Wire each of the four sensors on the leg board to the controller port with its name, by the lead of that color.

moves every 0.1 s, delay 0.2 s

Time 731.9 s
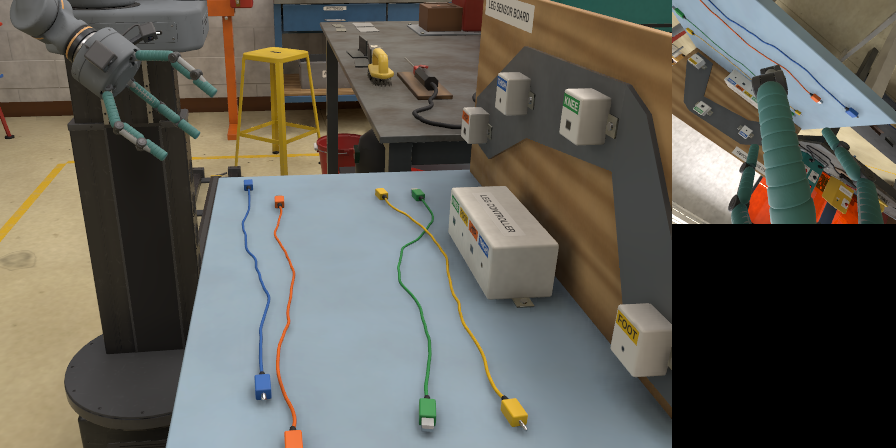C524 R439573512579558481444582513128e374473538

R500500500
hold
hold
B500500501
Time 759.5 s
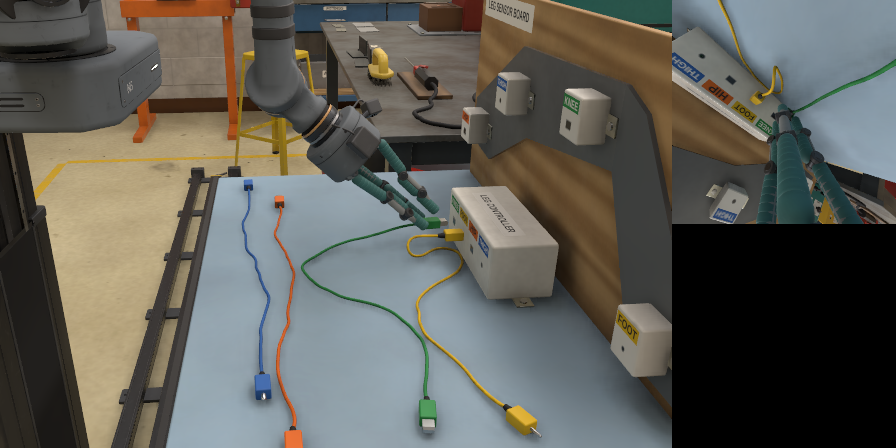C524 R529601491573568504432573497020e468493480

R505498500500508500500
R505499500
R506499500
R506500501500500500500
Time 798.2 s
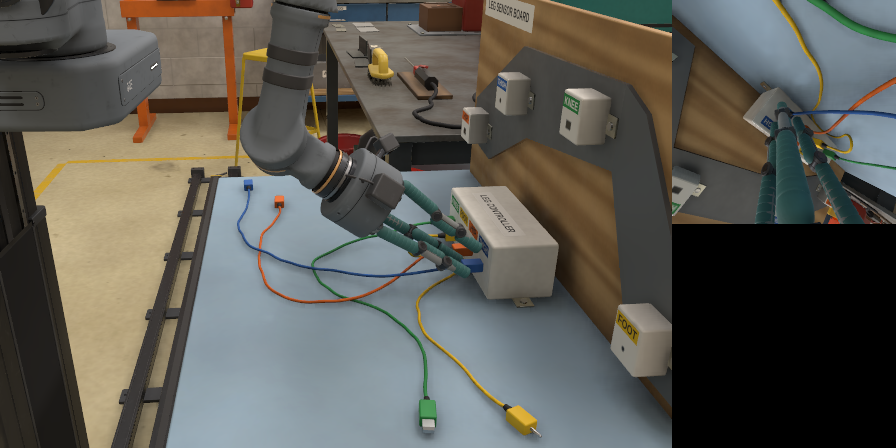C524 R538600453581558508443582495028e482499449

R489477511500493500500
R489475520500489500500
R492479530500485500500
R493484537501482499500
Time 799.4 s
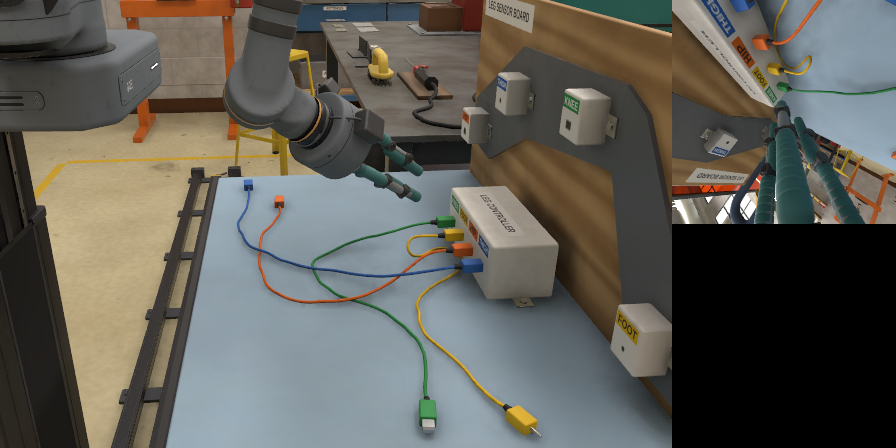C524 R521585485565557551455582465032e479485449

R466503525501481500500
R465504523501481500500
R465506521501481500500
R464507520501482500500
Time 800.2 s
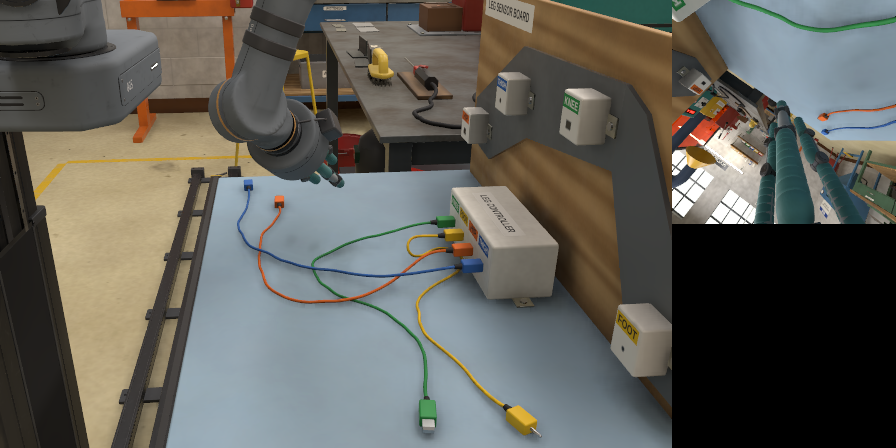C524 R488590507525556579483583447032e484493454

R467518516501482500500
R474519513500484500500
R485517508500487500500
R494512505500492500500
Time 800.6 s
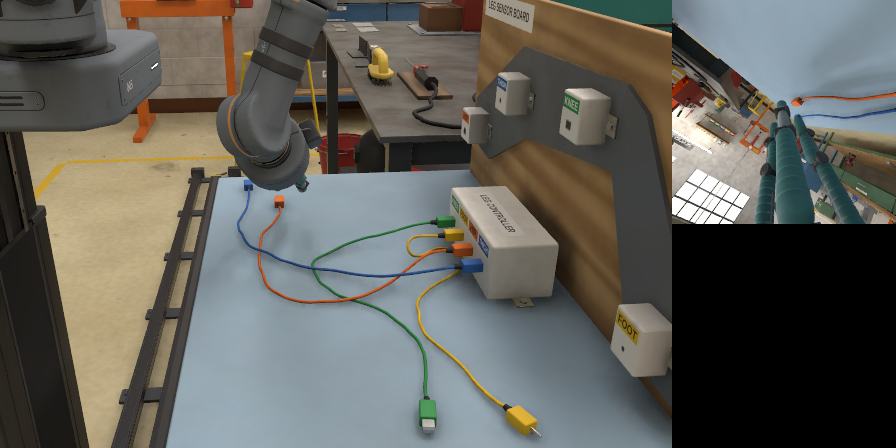C524 R474597515503554584498584446032e487501459

R498506504
R500502503
R500501502
hold
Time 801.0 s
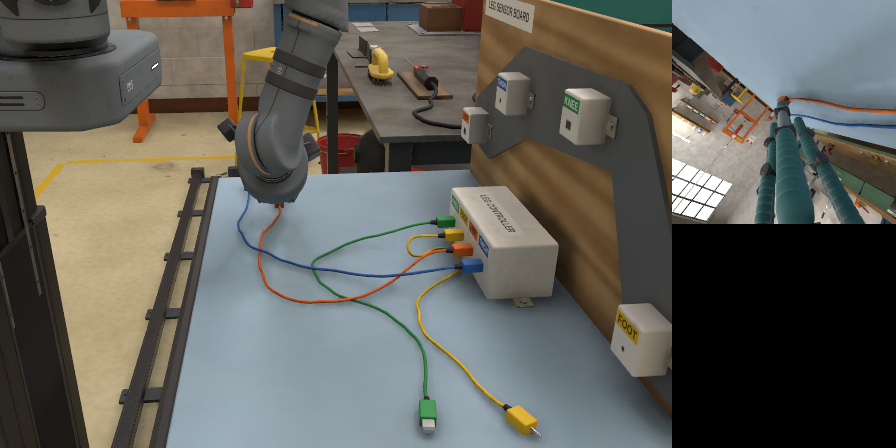C524 R471601517494554584503584446032e489504460

hold
hold
hold
R501506509
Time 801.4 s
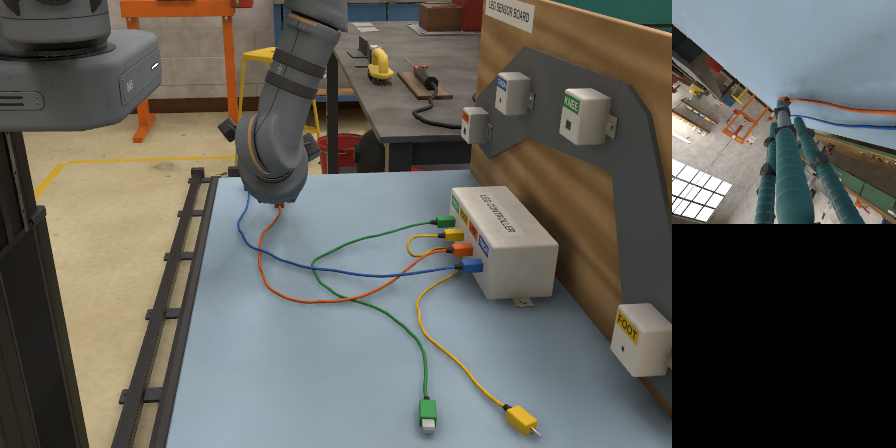C524 R471601517495555584503584446032e489504461

R501512517
R501513520
R500510517500500499492
R499508511
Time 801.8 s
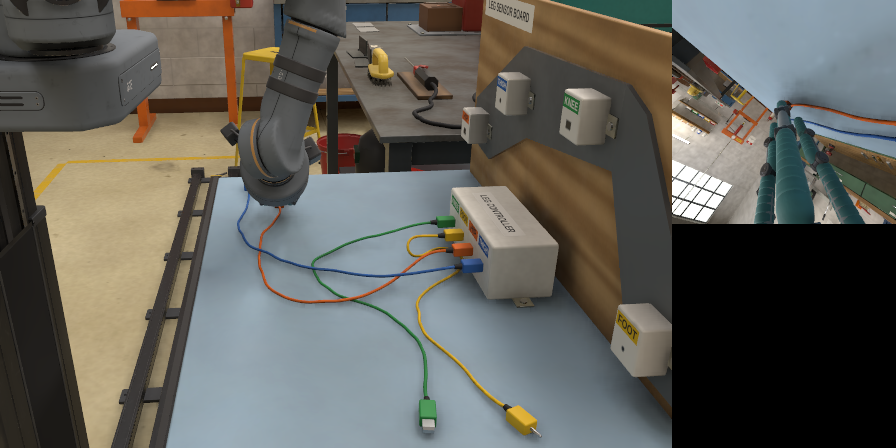C524 R471605523494554584503584446032e488508468

R499506507500500500468
R500504504
R501503501
hold
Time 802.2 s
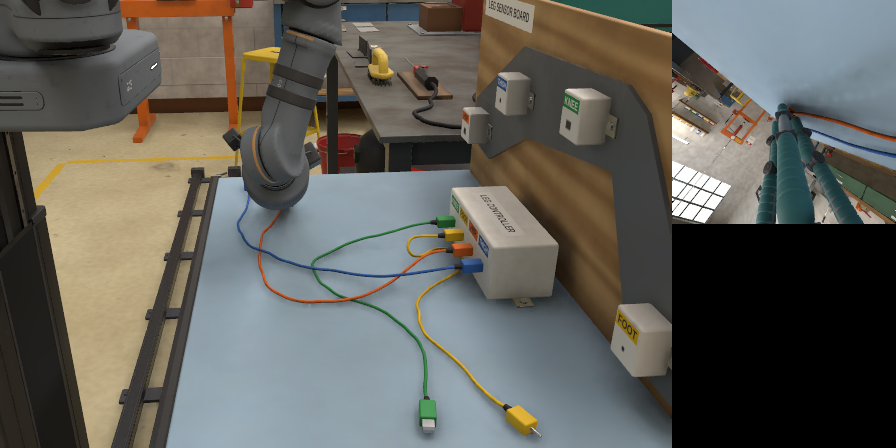C524 R471608527494554584503584446021e487511472

hold
hold
hold
R501500500
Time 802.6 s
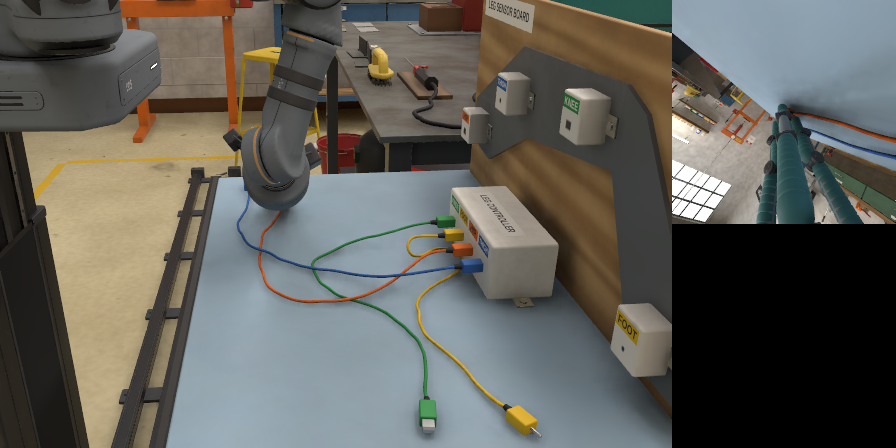C524 R471608527494554584503584446020e487511472

R502496501e496493498
R506489501500502500500
R510484501500505500500
R515484502500508500500
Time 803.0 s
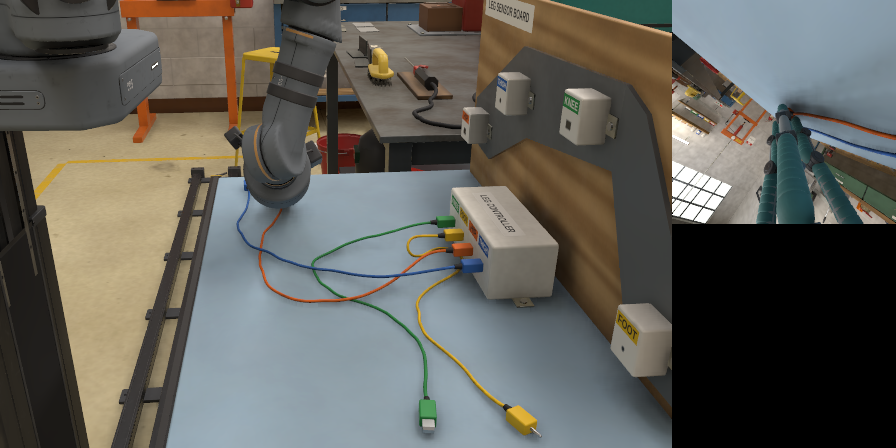C524 R472606527495554584503584446020e486508471

R519485504500510500500
R521487505500510500500
R521488505500511500500
R522490505500512500500
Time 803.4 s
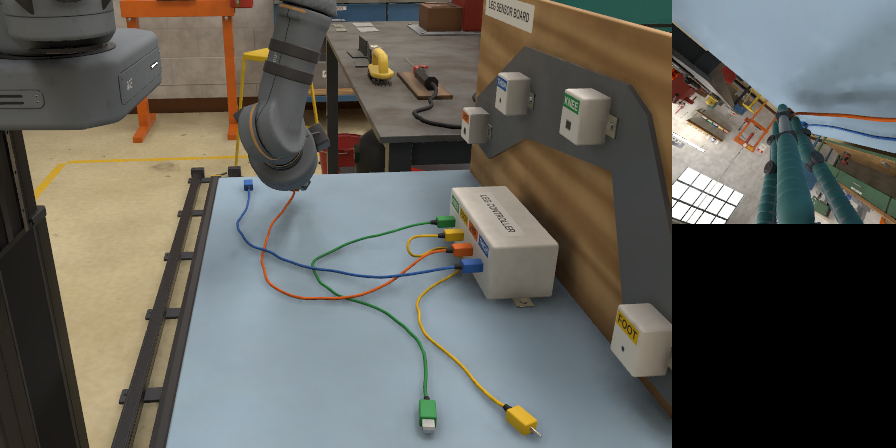C524 R480599529507555583495584445020e484501472

R523491504500512499500
R524492504500512499500
R523493505500512500500
R523493506500513500500
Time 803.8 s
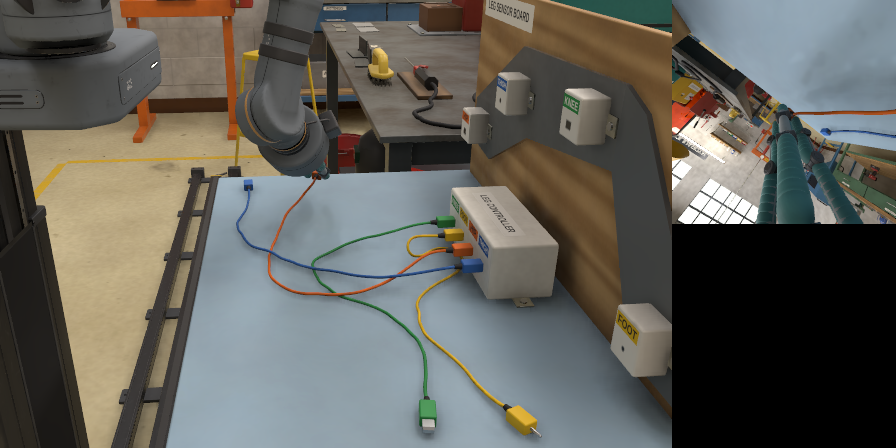C524 R490595531521555581486584447020e481496475

R523493506500514500500
R523493505500514499500
R524494506500514499500
R524495506500514500500
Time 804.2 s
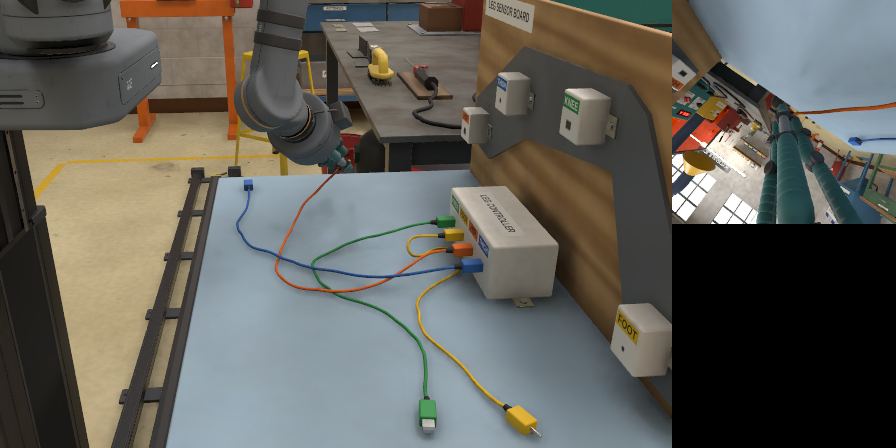C524 R499592533535555576476584451020e477494479

R524494506500515500500
R523494507499515499500
R523494507499515499500
R523495507500516500500
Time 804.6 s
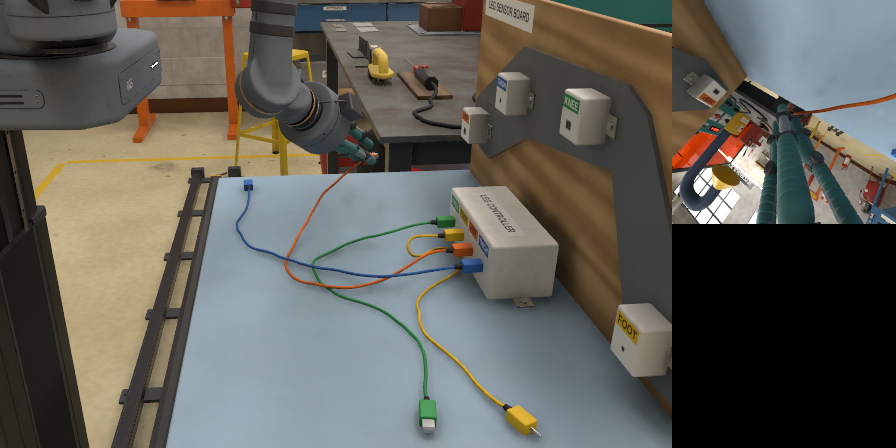C524 R509590535551555567466584457020e472491484

R524495507500516500500
R523494508499516499500
R523494509499517499500
R522495509500517499500
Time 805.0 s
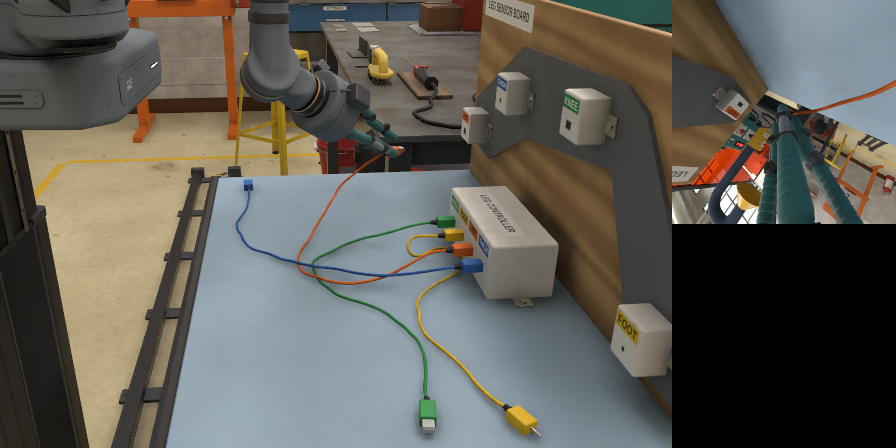C524 R521587539566555551456584467020e467488493

R522494510500518499500
R522493511499518499500
R521493513499518500500
R519493515500518500500
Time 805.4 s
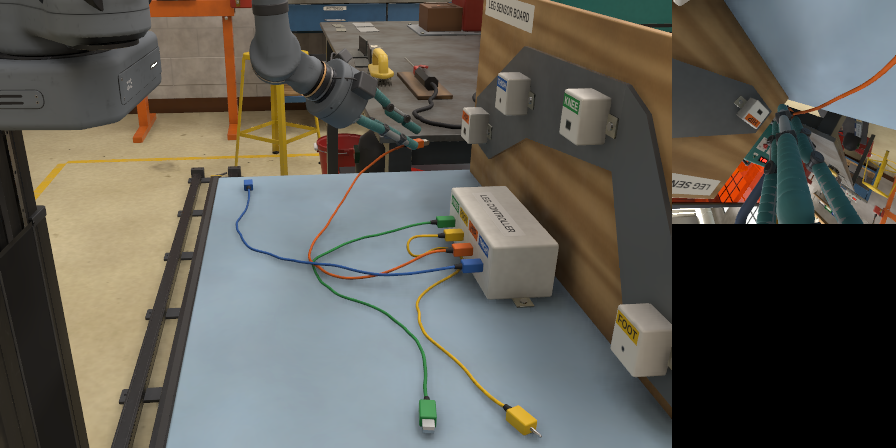C524 R530584543578555532449584479020e465488503

R516493516500518499500
R512496510499515499500
R509498504499510499500
R509499501500505499500
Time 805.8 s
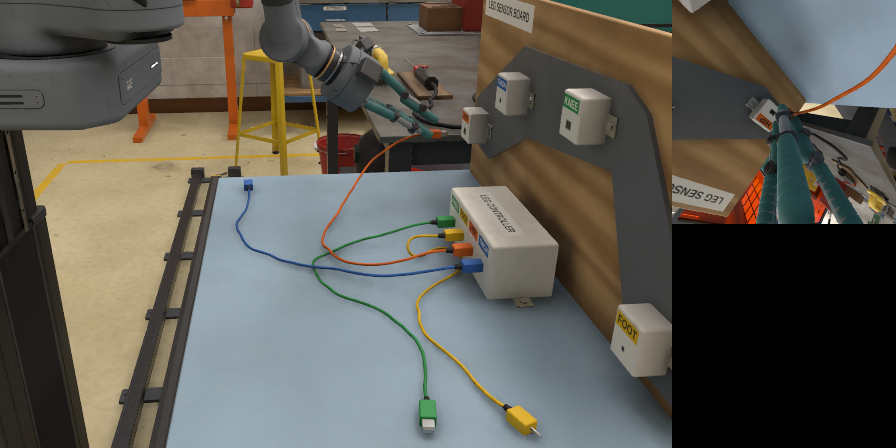C524 R537582549582555513446584492020e466489512

R509499500
R508500500500500500500
R504500501
R502500501
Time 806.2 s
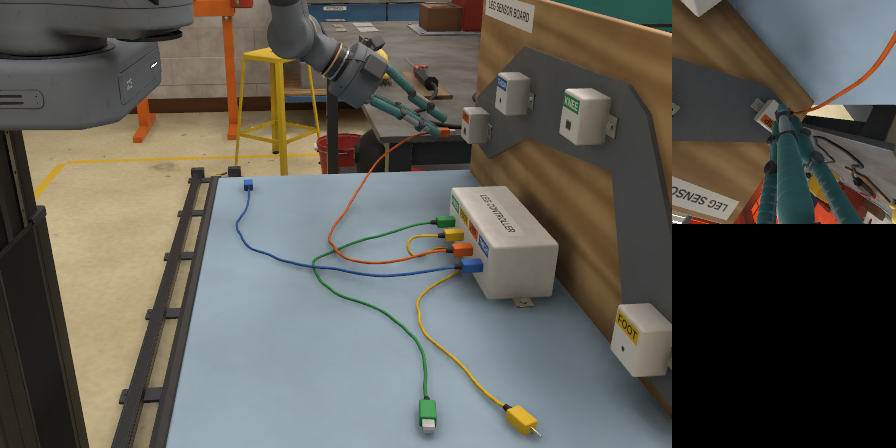C524 R541581549584555507446584496020e468491517

hold
hold
hold
hold
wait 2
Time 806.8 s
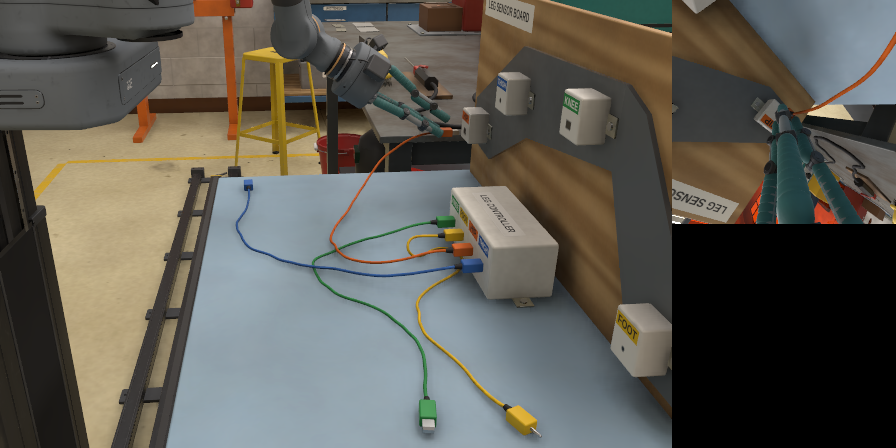C524 R541581550584555507446584495020e468491516

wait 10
R502500502
R505500503
R505500503501499501500
R505500502
R506499500
R506499501
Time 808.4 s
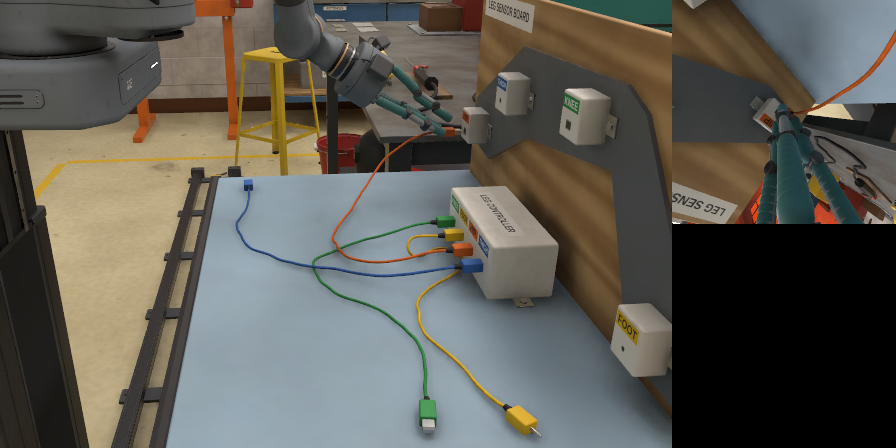C524 R543581551583555508445583496020e470491516

R505500501
R505500501
R506500500
R507500499
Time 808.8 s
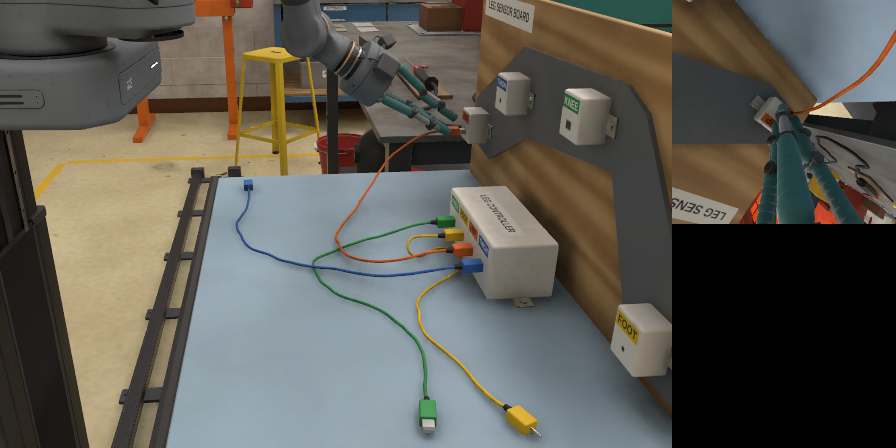C524 R545581551583555508445583496020e471491516

R509500499
R509500499
R510500499
R512500498
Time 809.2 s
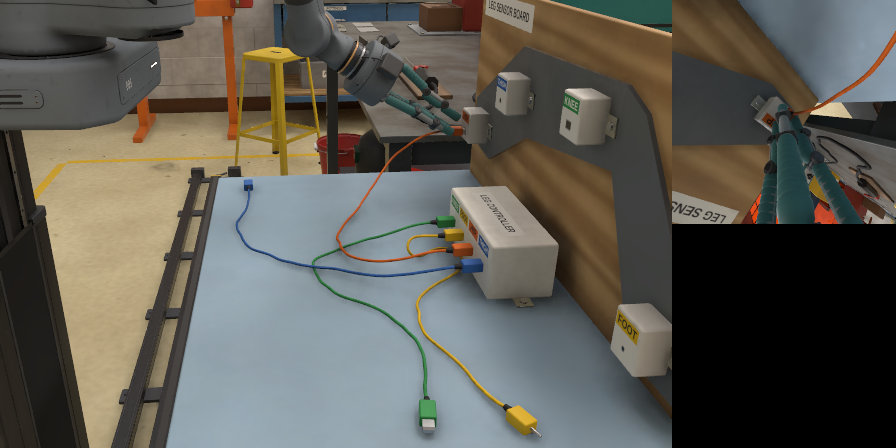C524 R547581551583556509444583495020e472491516

R513500498
R513500498
R515500497
R518500497
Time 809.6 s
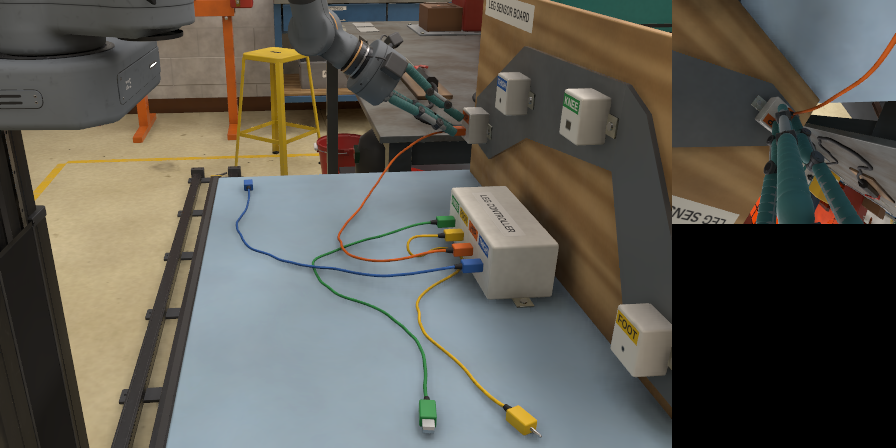C524 R548581551582556509444583495020e473491515

R520500497
R503502500500500500500
R503501499500501498500
hold
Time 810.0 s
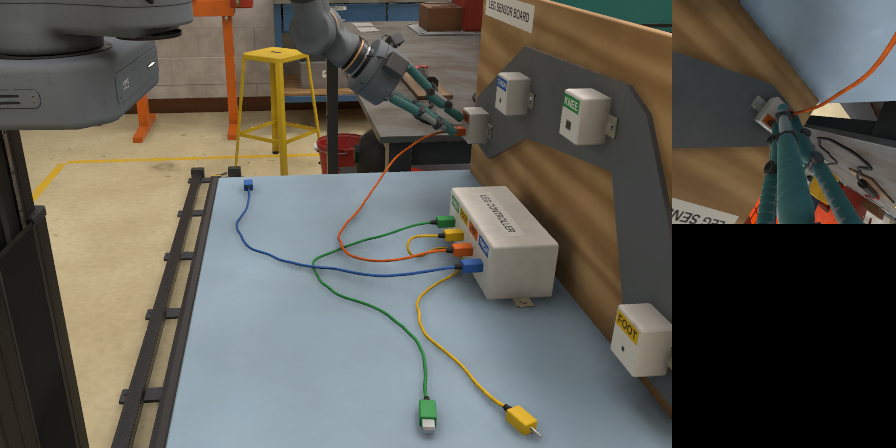C524 R548581551581557509443582495020e474490515

hold
hold
hold
R501499498500501498500
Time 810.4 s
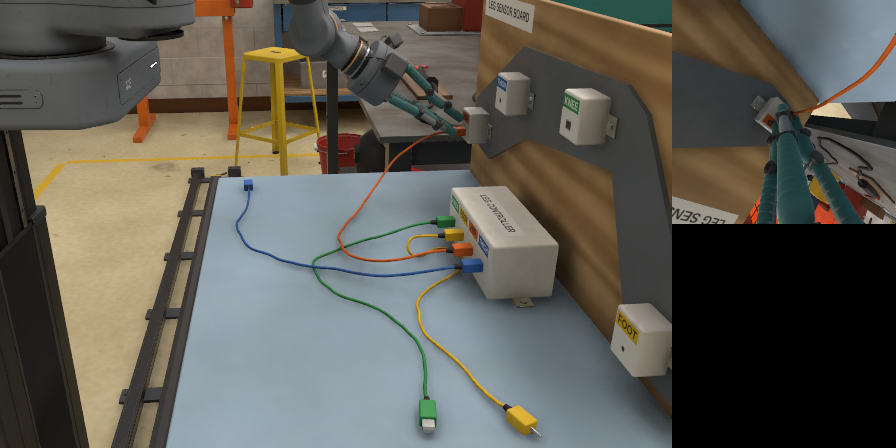C524 R548581551582556509444583495020e473491516

R499499497
hold
hold
hold
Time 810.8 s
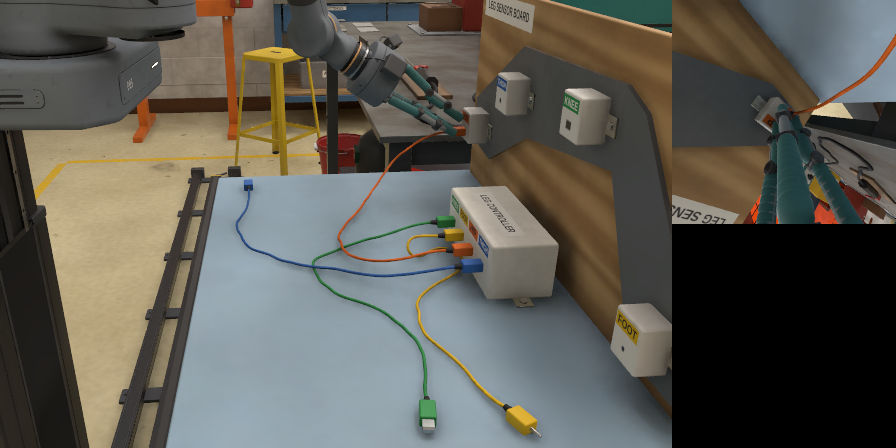C524 R548581551583555509445583496020e473491516

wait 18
R500499499500500500500
hold
hold
hold
R500500500500500500500
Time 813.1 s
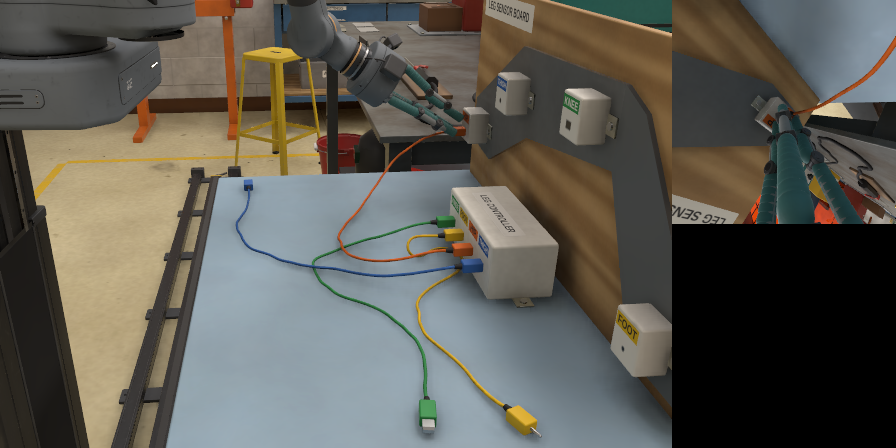C524 R548581551583555509445583495020e473491515

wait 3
R500500500500500500510
R500500500500500500508
hold
hold
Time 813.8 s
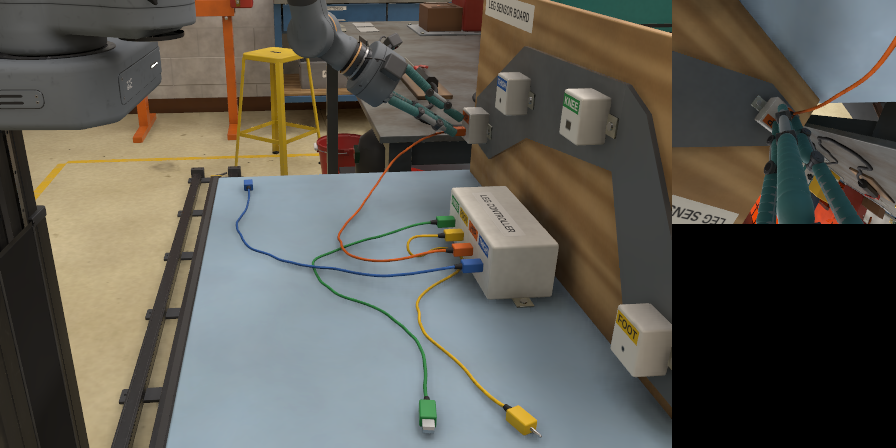C524 R548581551583555509445583495023e473491515

R499499500
R497495499
R494489498500500500504
R490477497500497500500
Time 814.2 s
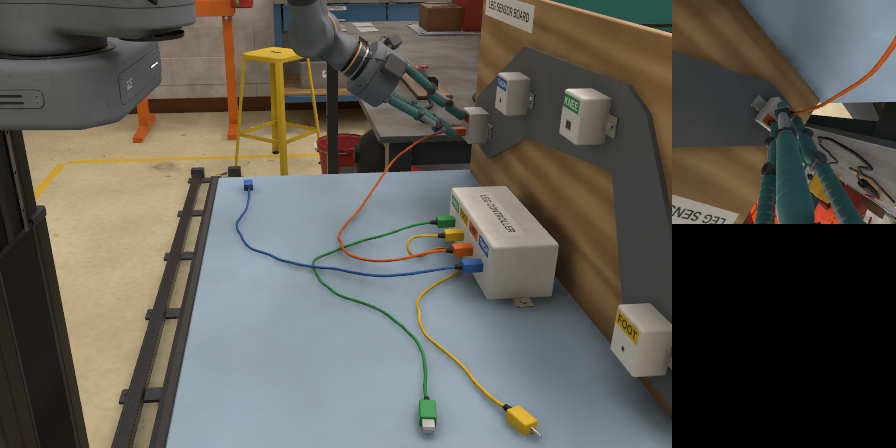C524 R548581551583555509445583495028e472490515

R487466497500492499500
R484461495500487500500
R481462493500483500500
R472476490499481500500
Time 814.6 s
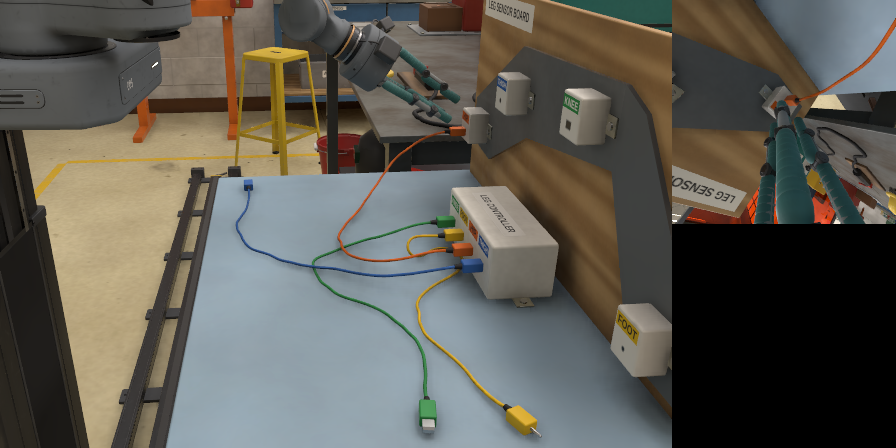C524 R543570550582555516446584491032e468478507

R462494488499481500500
R458508489500481500500
R457515491500480501500
R457519492500480501500
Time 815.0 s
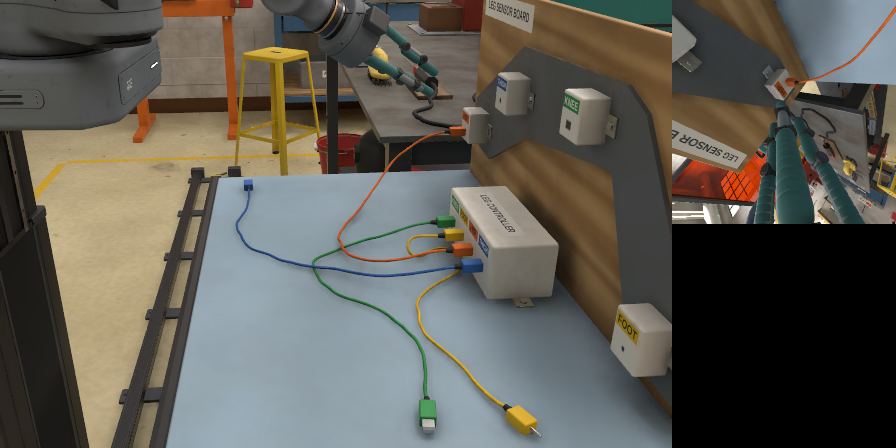C524 R532561546576555535450584478032e462470495

R457520492500480501500
R456520493500480501500
R456519494500480501500
R457519494500480501500
